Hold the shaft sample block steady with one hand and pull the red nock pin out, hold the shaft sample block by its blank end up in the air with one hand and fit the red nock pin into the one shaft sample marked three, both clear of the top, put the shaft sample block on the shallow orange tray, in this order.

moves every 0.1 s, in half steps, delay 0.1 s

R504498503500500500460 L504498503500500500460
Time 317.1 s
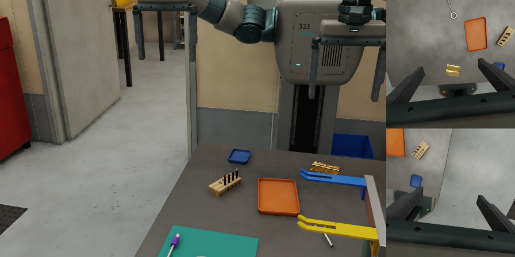C525 R483567508500600500402500519128e457517587 L587581466500600500402500518128e669533483

R509506495502502499460 L491504505498502501460
R517522482504508498460 L473512505495508503460
R531542465507514496466 L450524509489514506460
R541560450509520495500 L431534510486518508460
R550572441511522494500 L415544512482522509467
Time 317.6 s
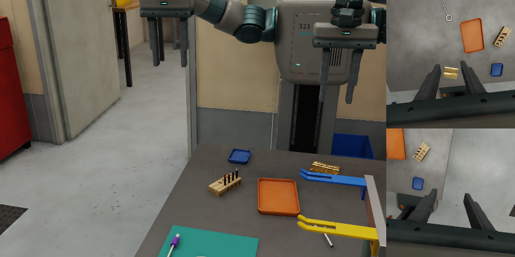C525 R487573503502600504403501525065e459517581 L580585467498600496403499525031e664534483

R555578434512524493500 L405548513479524511500
R557582433512526493500e530526400 L398550517479526511500
R559586432512528493500e534532398 L395550516478528514500
R557588433512528493500e535536401 L396552518478528514500
R557590433511528492500e539534404 L396554518478528514500
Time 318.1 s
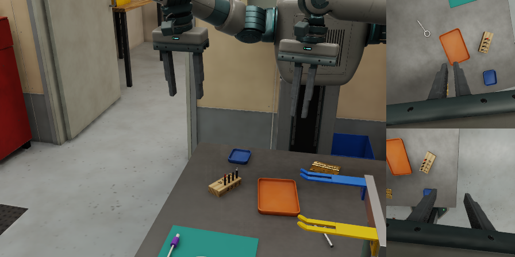C525 R498591488508599513410502543065e465521561 L559596470488598483410496543014e652540483

R556592436511526492500 L398556517477528512500
R552596440512526493500 L399558516479528511500
R548602447512526493500 L404564516479528511500
R544606451512528493500 L408570515478526514500
R541606458511526494500e536564428 L417572515480526513500
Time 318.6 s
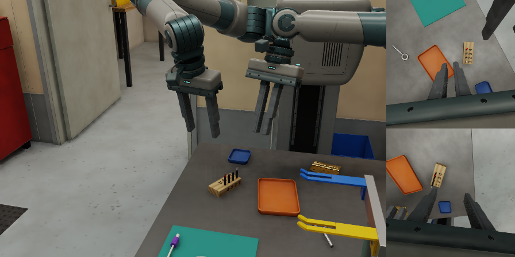C525 R508612476517596520420501560065e473530543 L538609473476593472420497560014e639548484

R536602462510526493500e533562439 L427572512480524513500
R529588469508522493500 L441564509482522509500
R523572476507518496500 L453552510486518508500
R517548484505512497500 L470534507489512506500
R510526493 L485518506
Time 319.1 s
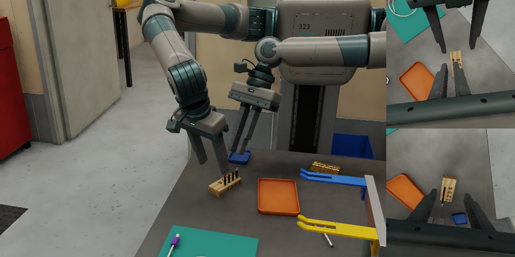C525 R514630469524594524430500571065e479541533 L525622475465587466430500571014e633557485

R506508499
hold
hold
hold
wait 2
R504496503 L503496501
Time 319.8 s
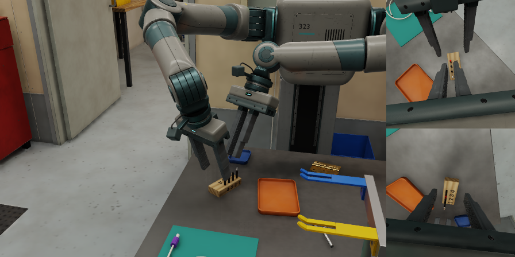C525 R514631468525594524430500572065e479542532 L524623475464587465431500572014e632558485

R504494503 L505494502
hold
L504496503
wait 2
R507518508498500501489 L493510492
R513538511 L484520483
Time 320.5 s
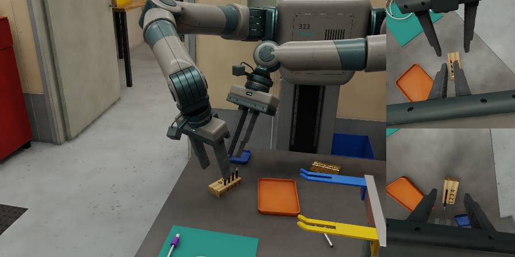C525 R514631469525594524430500572060e479542532 L524623475464587465431500572014e632558485

R514558513 L478532476
R512562509 L476536477
R506556506e507530487 L483536482501498502500
R505544504 L491530491
R504528503 L499518498
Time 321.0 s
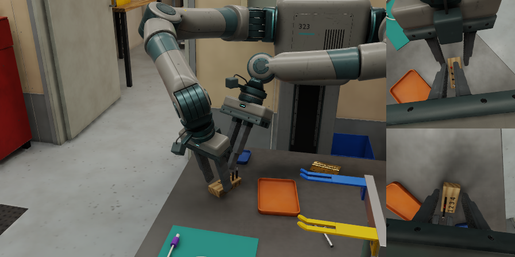C525 R516643470524594524430500572054e479547531 L520630470464587465430500571014e629563487

R504514503
hold
hold
R503498501500498500460
R503498501500498500460
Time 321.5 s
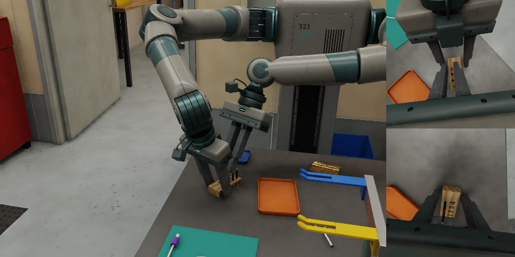C525 R516645470524594523430500572040e479548531 L520631470464587465430500571014e629564487

R503498501500500500460
hold
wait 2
L500510500
L500522500499502498500
L500522500
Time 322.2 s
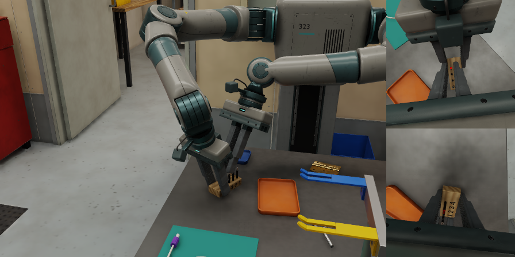C525 R516645470524594524430500572039e479549531 L520632470464587465430500571014e628565487

hold
hold
hold
L503498501498500501486
hold
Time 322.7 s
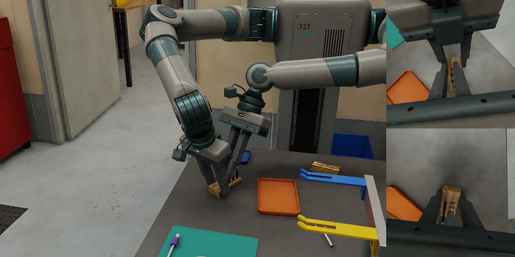C525 R516645470524594524430500572039e479549531 L520635470465587465431500572014e628565487

hold
L502498504
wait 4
L502492504
L501486502
L501478502
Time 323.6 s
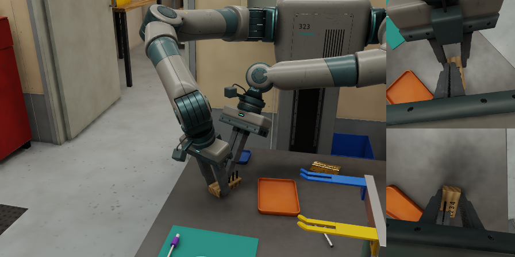C525 R516645470524594524430500572039e479548531 L520635470464586464430501572002e628565487

L501470502
L502462504
L504458503
R502494504 L505464502
R502488504 L506466503
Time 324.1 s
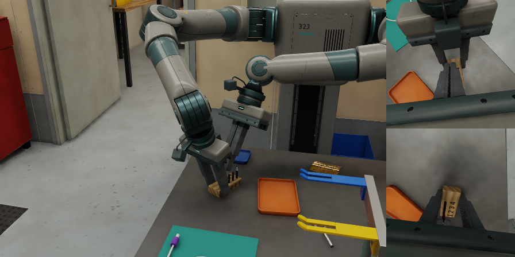C525 R516645470524594524430500572039e479549531 L519629470464586465431501572002e628561487

R501474502 L508462507
R503458501 L513456511
R504444503 L515450515
R502438504 L515448515
R502436504 L514450513
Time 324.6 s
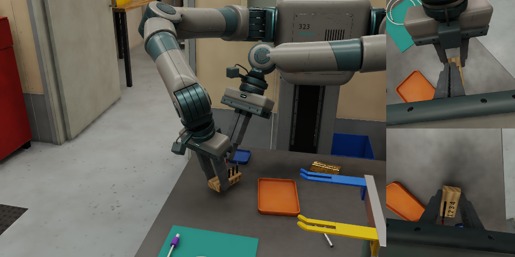C525 R516639470524594523430500572039e478544532 L521620472464586464431501572002e630555486

R502440504e505472502 L510458510
R501450502 L507470505
R503462501 L505480504
hold
R503488501
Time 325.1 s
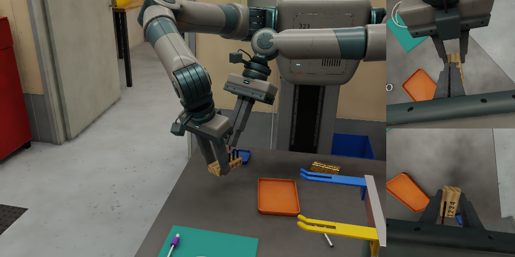C525 R516628470524594523430500572039e478539534 L523614473464586465431501572002e631552486

L503498501
hold
L503498501
hold
L503500501
L501502502
L501506502
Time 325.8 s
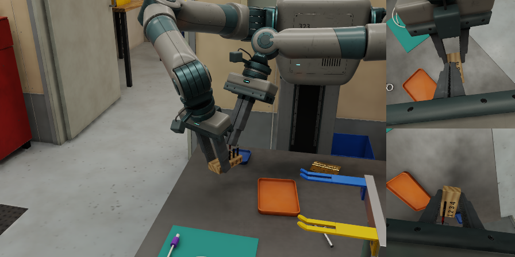C525 R516628470524594524430500572039e478539534 L523614473464586465431501572002e631552486

L501506502
L503506501
L503504501
L504504503
hold
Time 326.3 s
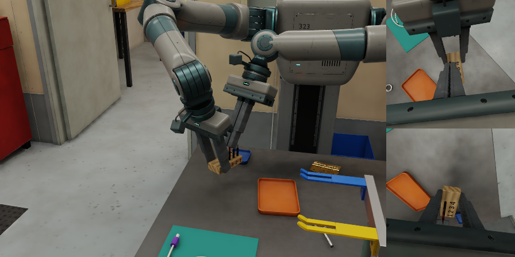C525 R516628470524594523430500572039e478539534 L522615473464586465431501572002e631553486

R502496504
hold
L503498501
hold
L503498501500500500507
L503500501
L503504501
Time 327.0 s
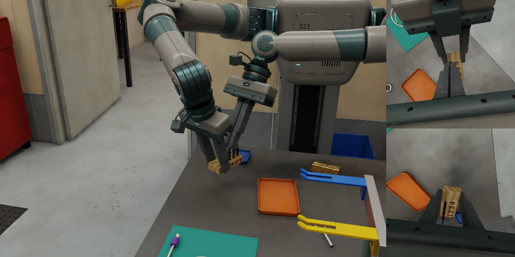C525 R516628470524594523430500572039e478539534 L522615473464586465431500572002e631553486

L503508501
L503510501
L503512501
L503512501
L503512501
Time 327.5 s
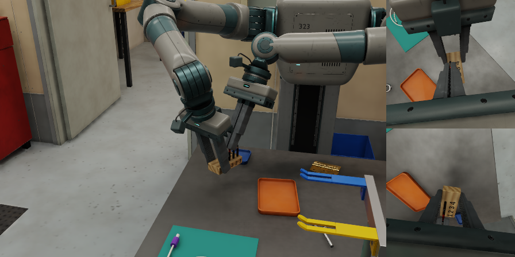C525 R516628470524594523430500572039e478539534 L522617473464586465431500572002e631554486

L503512501
hold
L501506502
hold
hold
L503500501
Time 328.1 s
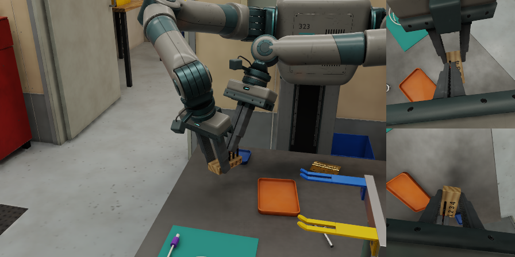C525 R516628470524594523430500572039e478539534 L522618473464586465431501572002e631554486

L503496501
L504492503
L502492504
hold
L501494502
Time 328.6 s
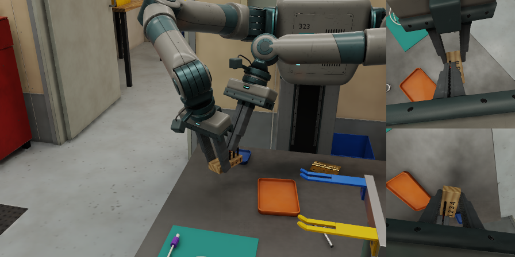C525 R516628470524594524430500572039e478539534 L522617473464586465431501572002e631554486

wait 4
L502494504
hold
hold
L502496504500500500511
hold
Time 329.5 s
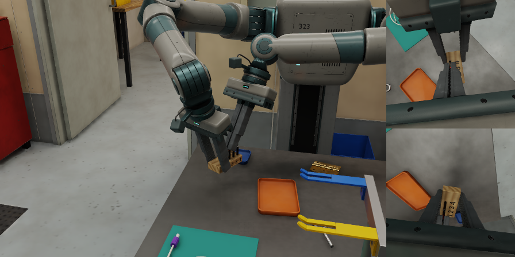C525 R516627470525594524430500572039e478539534 L522617473464587465431501572014e631554486

hold
L504494503
L504484503
L507470505501500502507
L521454518
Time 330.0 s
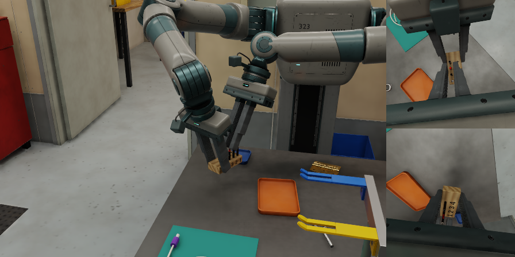C525 R516628470524594524430500572039e478539534 L522615473464587465431501572020e631552486

L533448532
L531458529
L519476519
hold
hold
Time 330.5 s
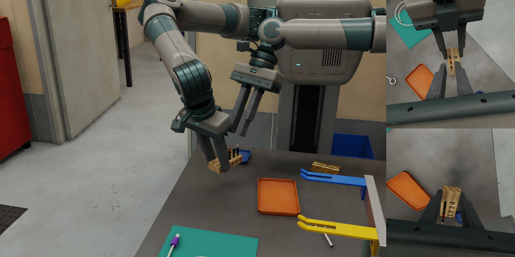C525 R516628470524594524430500572039e478539534 L527608477464586465431500572020e635548486

hold
hold
R519498497500494500500 L524492514500500500520
R533500489500488500500 L546488525
R551502481500480500500 L561484533
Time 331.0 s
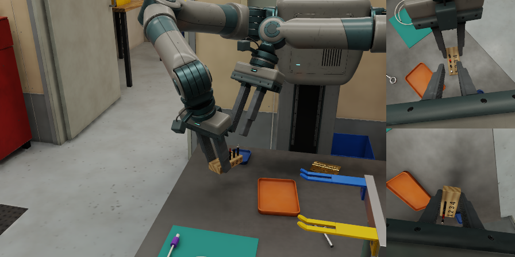C525 R518628470524594524428500570039e480540532 L529607479464587465431500572040e637547485

R565502477500476500500 L564486534
R578502472500470500500 L555488530
R587504467500466500500e583516435 L543490525
R599504460498462501500e600514428 L527494517
R607506458498460501500e612518426
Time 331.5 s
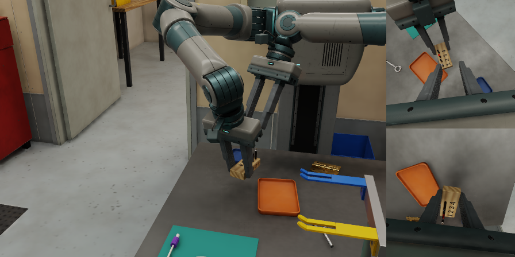C525 R533629463518594529415500553039e493542521 L540605484464586465431500572040e645544483

R607512458498458501500
R598520463500460500500
R573536472500466500500
R548552483500474500500
R523558492498484501500
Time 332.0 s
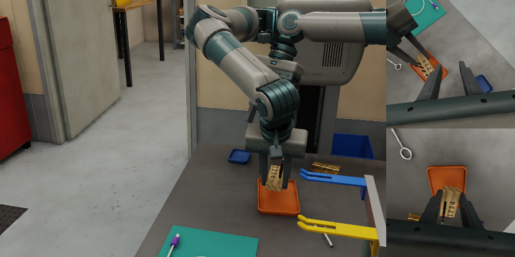C525 R551635455510594533404500528039e513548509 L540605484464587465431500572040e645544483

R511554499
R503542501
R501530502
R501516502
hold
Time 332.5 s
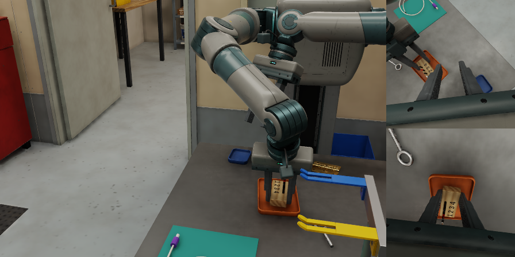C525 R552644455508594533403500525039e515554508 L540605485464587465431500572040e645544483

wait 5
L501500502
hold
hold
hold
R501498502500500500510 L502498504
R501496502500500500508
